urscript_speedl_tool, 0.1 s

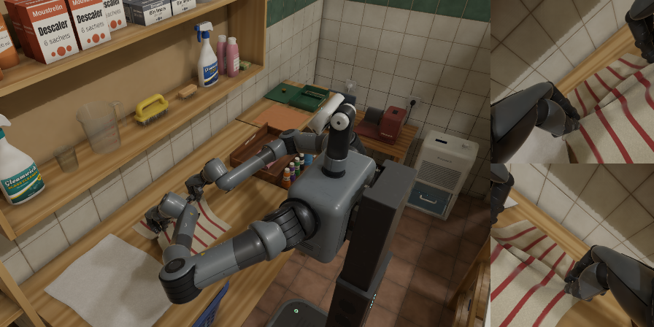R -208 1059 1102, 0 100 0, -80 0 60, 0, tips 17 37 124, 24 50 125, 6 47 124, -14 43 56. L -320 1059 944, 0 100 0, 80 0 -60, 0, tips 16 -38 124, 24 -49 125, 6 -50 125, -13 -47 121. Base. Camera 1969, 0 62 78, 100 0 0

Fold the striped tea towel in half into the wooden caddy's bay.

speedl(in_tool([0.002, -0.021, -0.216, 0.00, 0.00, 0.00]), a=5) # right
rq_move(254) # right
set_thumb([0.000, 0.000, 0.000]) # right
set_index([0.000, 0.000, 0.000]) # right
set_middle([0.000, 0.000, 0.000]) # right
set_ring([0.000, 0.000, 0.000]) # right
speedl(in_tool([0.000, 0.020, -0.215, 0.00, 0.00, 0.00]), a=5) # left
rq_move(254) # left
set_thumb([0.000, 0.000, 0.000]) # left
set_index([0.000, 0.000, 0.000]) # left
set_middle([0.000, 0.000, 0.000]) # left
set_ring([0.000, 0.000, 0.000]) # left
set_base([0.000, 0.000, 0.00])
